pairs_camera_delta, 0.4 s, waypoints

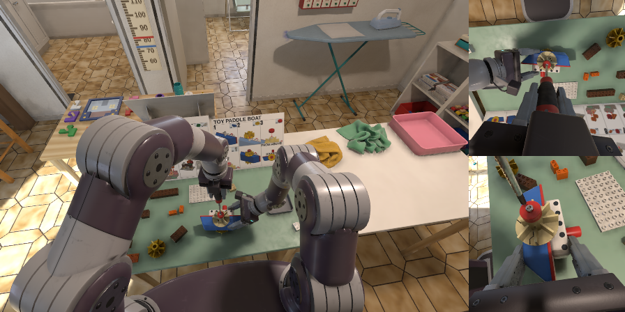R -10 249 876, -67 48 57, -2 -78 63, 69. L -54 123 708, 0 63 77, -99 -8 6, 30. Base. Camera 901, 0 -64 -77

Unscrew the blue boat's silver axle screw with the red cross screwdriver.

R: position x=+0 y=+0 z=+0 grip=-10 | L: position x=-1 y=+1 z=+3 rotation rx=+0.5 ry=+0.3 rz=+0.3 grip=-10 | base forward=+0 left=+0 turn_left=+0.0
